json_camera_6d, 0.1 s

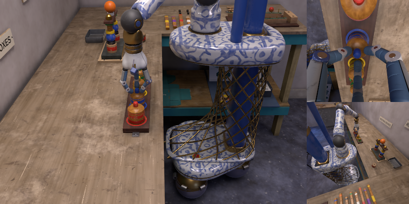R -62 -51 1137, 3 83 55, -88 -24 42, 28, tips 0 -22 146, 19 11 146, -19 11 147. Base. Camera 1517, -2 -83 -55
{"arm": {"position": [-0.062, -0.051, 1.137], "rotation": [-0.481, 0.494, -0.724, -0.876, -0.244, 0.416], "gripper": 0.028, "thumb": [0.000, -0.022, 0.146], "index": [0.019, 0.011, 0.146], "middle": [-0.019, 0.011, 0.147]}, "base": [0.000, 0.000, 0.000]}

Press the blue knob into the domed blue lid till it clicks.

{"arm": {"position": [-0.061, -0.050, 1.137], "rotation": [-0.481, 0.493, -0.724, -0.876, -0.244, 0.416], "gripper": 0.028, "thumb": [0.000, -0.021, 0.147], "index": [0.019, 0.011, 0.147], "middle": [-0.019, 0.011, 0.147]}, "base": [0.000, 0.000, 0.000]}
